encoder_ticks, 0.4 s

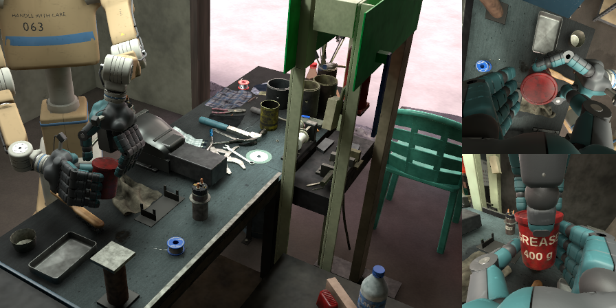R joints 44 -6 35 93 -43 -24, 721 138 165, 50 85 -15, 86 -47 21, 69, tips 0 -49 180, 43 46 183, 14 46 183, -14 46 183, -43 46 183. L joints 60 13 54 -153 101 -106, 716 164 246, 13 -21 -97, -49 -87 12, 92, tips 0 61 181, 43 -58 184, 14 -58 184, -14 -58 184, -43 -58 184. Torso joints 617. Camera 2074 192 1094, -82 21 -53, 23 97 2
2544,1982,2448,3102,1556,1774,69,0,-49,180,43,46,183,14,46,183,-14,46,183,-43,46,183,2726,2200,2663,308,3201,844,92,0,61,181,43,-58,184,14,-58,184,-14,-58,184,-43,-58,184,617

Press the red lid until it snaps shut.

2543,1982,2448,3101,1556,1775,54,0,-23,174,43,32,181,14,32,181,-14,32,181,-43,33,181,2723,2198,2662,306,3197,843,94,0,61,181,43,-58,184,14,-58,184,-14,-58,184,-43,-58,184,617
